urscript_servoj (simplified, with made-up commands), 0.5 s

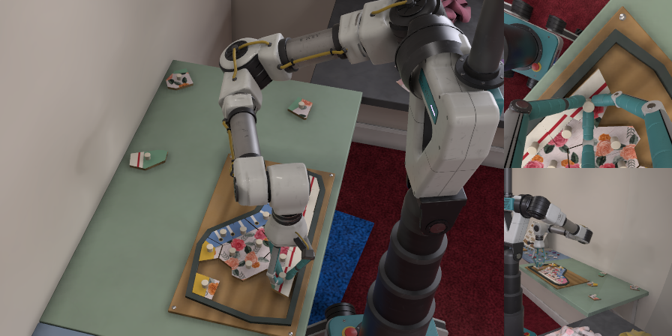R joints 62 21 -87 114 -117 93 -82, 297 55 47, 0 0 -100, 99 -11 0, 9, tips 0 -10 200, 10 6 200, -10 6 200. Torso joints 412. Base. Camera 462 1004 1420, -7 -68 -73, -100 9 1
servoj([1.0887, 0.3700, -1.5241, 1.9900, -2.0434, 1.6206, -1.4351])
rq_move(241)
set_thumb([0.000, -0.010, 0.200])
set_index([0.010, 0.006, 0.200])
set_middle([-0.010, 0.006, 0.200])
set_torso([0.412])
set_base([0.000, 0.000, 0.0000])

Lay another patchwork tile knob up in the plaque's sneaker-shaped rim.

servoj([1.0826, 0.3700, -1.5379, 1.9890, -2.0573, 1.6111, -1.4462])
rq_move(255)
set_thumb([0.000, -0.004, 0.198])
set_index([0.002, 0.002, 0.197])
set_middle([-0.002, 0.001, 0.197])
